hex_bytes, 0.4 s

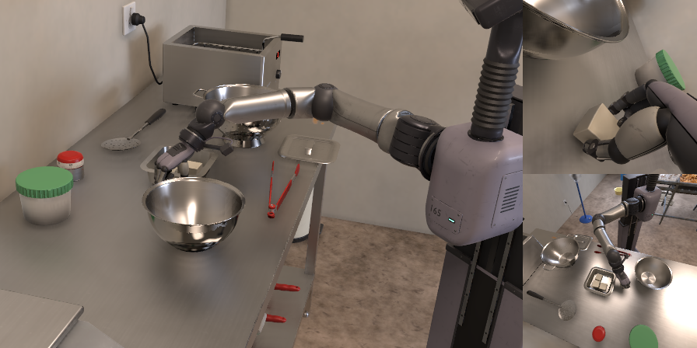R -162 732 1419, -7 100 -5, -81 -9 -58, 21, tips 12 15 105, 12 59 105, 6 36 61, -8 34 55. Camera 765, 3 43 90, 100 -6 0

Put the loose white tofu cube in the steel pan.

7E3803660800800800C62800800800800800800800800800800800800
